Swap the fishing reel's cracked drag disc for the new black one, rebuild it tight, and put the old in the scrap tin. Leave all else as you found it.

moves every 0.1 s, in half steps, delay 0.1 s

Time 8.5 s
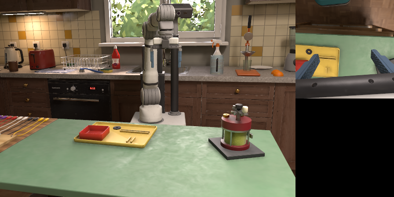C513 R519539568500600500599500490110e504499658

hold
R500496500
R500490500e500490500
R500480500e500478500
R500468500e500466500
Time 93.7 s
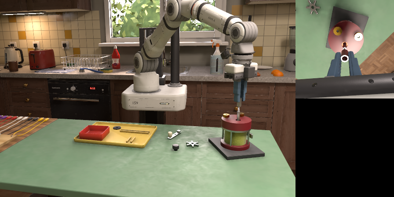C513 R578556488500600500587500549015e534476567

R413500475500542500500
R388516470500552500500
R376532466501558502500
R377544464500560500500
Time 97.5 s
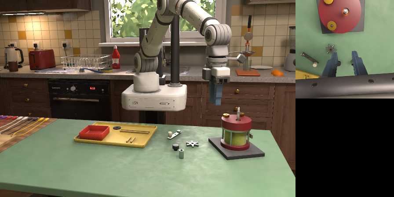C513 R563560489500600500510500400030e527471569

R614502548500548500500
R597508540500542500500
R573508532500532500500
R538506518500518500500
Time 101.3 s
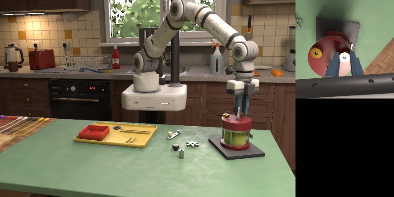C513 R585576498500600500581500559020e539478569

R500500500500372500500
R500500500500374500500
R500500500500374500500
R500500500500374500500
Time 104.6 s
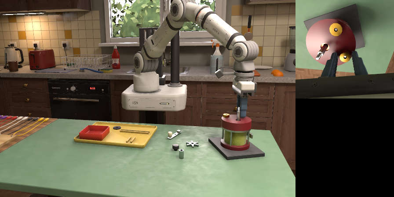C513 R585576498500600500525500597030e539478569

R498498501500622500500
R500500500500620500500
R500500500500620500500
R500500500500620500500
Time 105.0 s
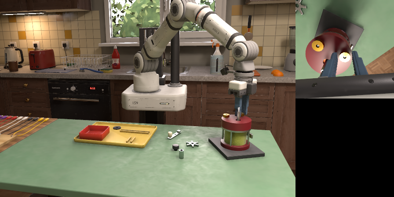C513 R585576498500600500589500546030e539478569

R500500500500622500500
R500498500500622500500
R500498500500620500500
R500500500500620500500
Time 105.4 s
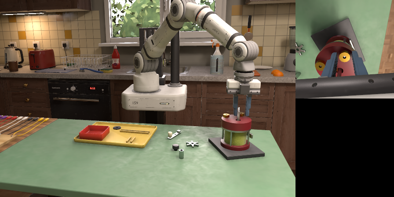C513 R585576498500600500593500464030e539478569

R500500500500620500500
R498500501500622500500
R498500501498622501500
R501500502498620501500
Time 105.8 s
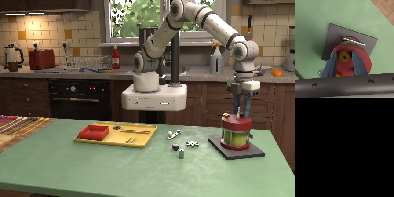C513 R584576498500600500534500406030e539478569

R501500502500620500500
R500498500500614500470
R500498500500574500500
R500500500500530500500
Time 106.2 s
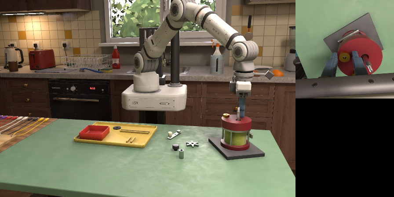C513 R584576498500600500463500407027e539478569

hold
hold
hold
R500500500500492500500
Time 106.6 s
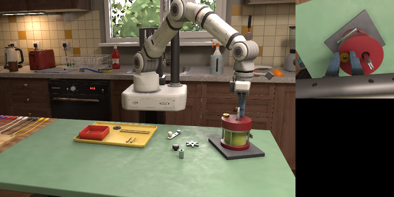C513 R585576498500600500461500408020e539478569

R500500500500452500500
R500500500500410500500
R500500500500386500500
R500500500500380500500
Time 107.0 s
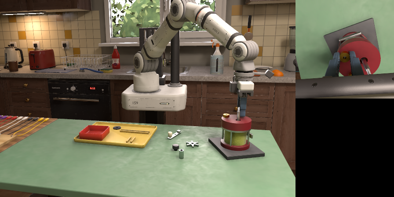C513 R585576498500600500511500401020e539478569

R500500500500378500500
R499500498500378500500
R499500498500380500500
R499500498500380500500
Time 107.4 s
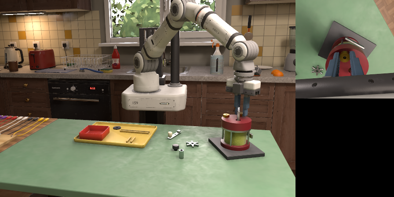C513 R585575499500600500576500435020e539478569

R499500498502380499500
R499500498502378499500
R499500498500378500500
R499500498500380500500
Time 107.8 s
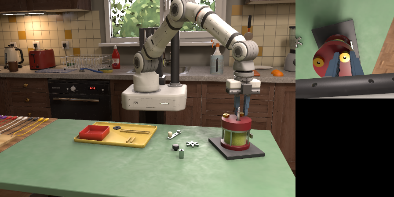C513 R584575499500600500599500513020e539478569

R500500500500380500500
R502500499500380500500
R502500499500378500500
R502500499500378500500
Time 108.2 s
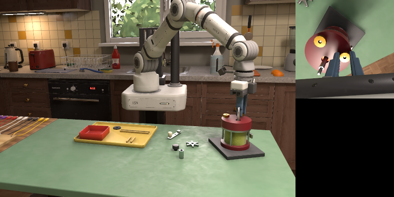C513 R584575498500600500547500588020e539478569

R502500499500378500500
R502500499502380499500
R502500499502380499500
R500500500502380499500
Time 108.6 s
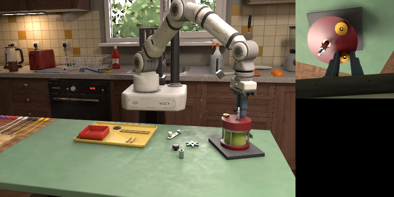C513 R584575498500600500465500594020e539478569

R500500500500378500500
R500500500500378500500
R500500500500378500500
R500500500500380500500
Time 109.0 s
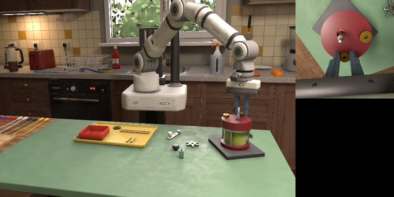C513 R584575498500600500407500536020e539478569

R500500500502380499500
R500500500502386499500
R500500500500426500500
R500500500500470500500
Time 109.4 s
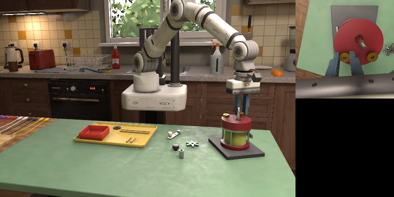C513 R585575498500600500406500465020e539478569

hold
hold
R500500500500500500510
hold
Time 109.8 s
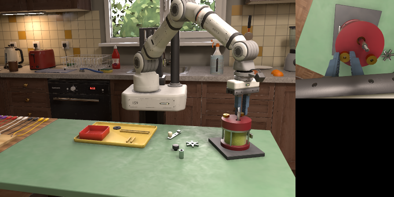C513 R585575498500600500407500462020e539478569

hold
hold
R500500500500508500500
R500500500500548500500
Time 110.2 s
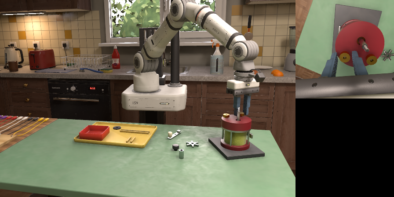C513 R585575498500600500407500464030e539478569

R500500500500592500500
R500498500500616500500
R500498500500620500500
R500500500498622501500
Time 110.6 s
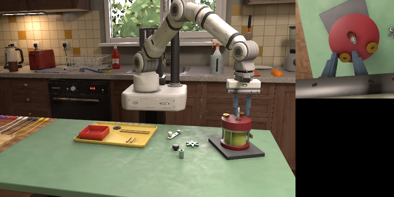C513 R585575498500600500406500534030e539478569

R500500500498622501500
R501500502500622500500
R498498501500622500500
R498500501500624500500
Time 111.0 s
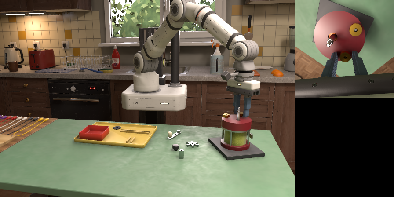C513 R585575498500600500454500589030e539478569

R500500500500624500500
R500500500500622500500
R500500500500622500500
R500500500500622500500
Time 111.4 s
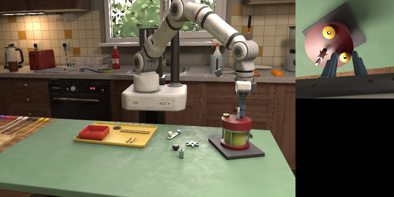C513 R584575498500600500547500588030e539478569

R501500502500622500500
R500500500500622500500
R500498500500622500500
R500498500500622500500
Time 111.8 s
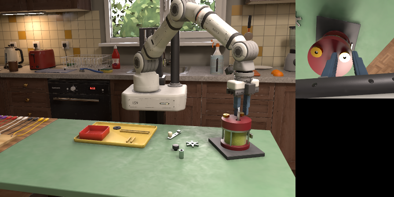C513 R585575498500600500598500522030e539478569

R500500500500622500500
R500500500500622500500
R500500500500624500500
R500500500500624500500
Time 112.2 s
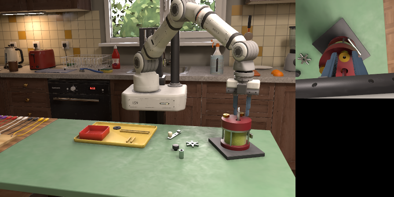C513 R585575498500600500586500450030e539478569

R500500500500614500470
R500500500500574500500
R500498500500530500500
R499498503500506500500
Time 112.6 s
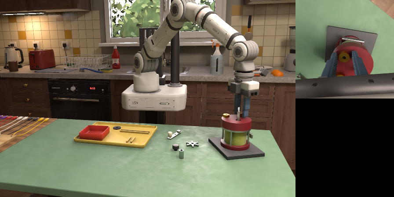C513 R585576498500600500538500407030e539478569

hold
R500500500
hold
hold
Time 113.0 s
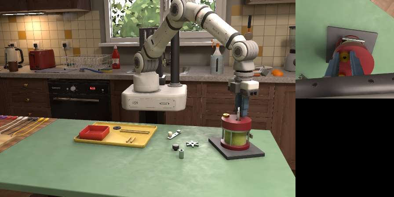C513 R585575498500600500537500407021e539478569

R500500500500492500500
R500500500500452500500
R500500500500408500500
R500500500500384500500
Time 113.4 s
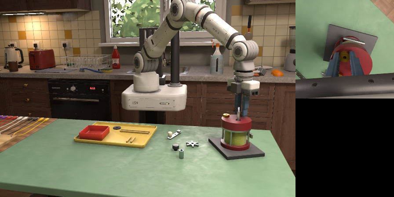C513 R585575498500600500564500423020e539478569

R500500500500378500500
R500500500500378500500
R500500500500378500500
R500500500500378500500
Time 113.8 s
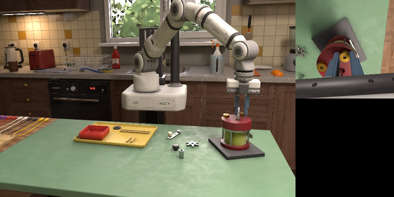C513 R585575498500600500600500498020e539477569

R500500500500376500500
R500500500502376499500
R500500500502378499500
R500500500500378500500
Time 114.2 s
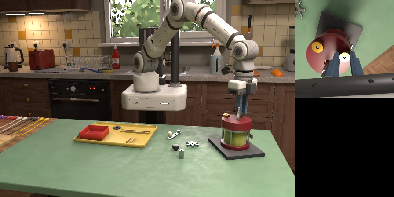C513 R585575498500600500567500574020e539477569

R500500500500378500500
R500500500500378500500
R500500500500378500500
R500500500500376500500
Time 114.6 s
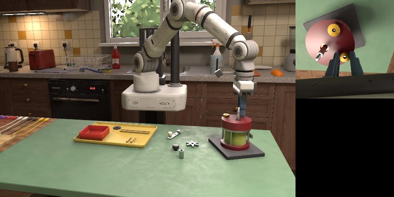C513 R585575498500600500488500599020e539477569

R500500500502376499500
R500500500502378499500
R500500500500378500500
R500500500500378500500
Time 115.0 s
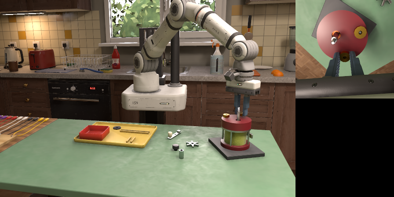C513 R585575498500600500417500556020e539477569

R500500500500378500500
R500500500500378500500
R500500500500384500500
R500500500500424500500
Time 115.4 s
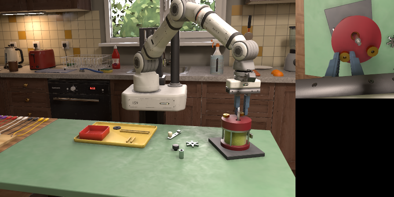C513 R585575498500600500403500475020e539477569

hold
hold
R500500500500500500500
R500500500500500500510
hold
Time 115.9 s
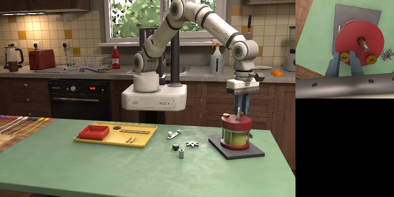C513 R585575498500600500407500462020e539477569

hold
hold
R500500500500508500500
R500500500500548500500
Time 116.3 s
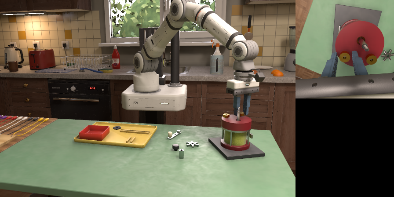C513 R585575498500600500407500463030e539477569

R500500500500590500500
R500498500500616500500
R500498500500622500500
R500500500500622500500
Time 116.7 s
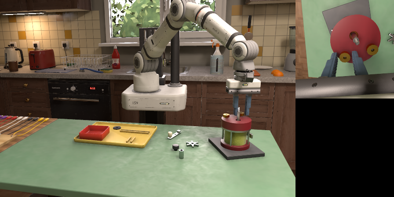C513 R585575498500600500403500524030e539477569

R500500500500622500500
R500500500500622500500
R500500500500622500500
R500500500501622502500
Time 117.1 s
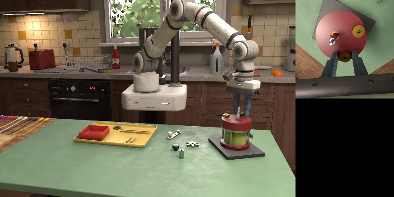C513 R585575498501600500455500589030e539477569

R500500500501624502500
R500500500500624500500
R500498500498622501500
R498498501498622501500
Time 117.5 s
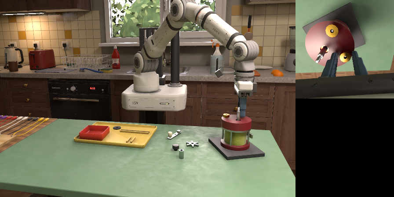C513 R585575498500600500538500592030e539478569

R501500502500622500500
R501500502500622500500
R500500500500622500500
R500500500500622500500
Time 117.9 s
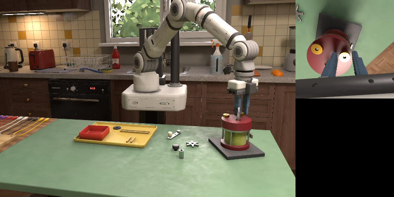C513 R585575498500600500595500532030e539478569

R500500500500622500500
R500498500500622500500
R500498500500622500500
R500500500500622500500
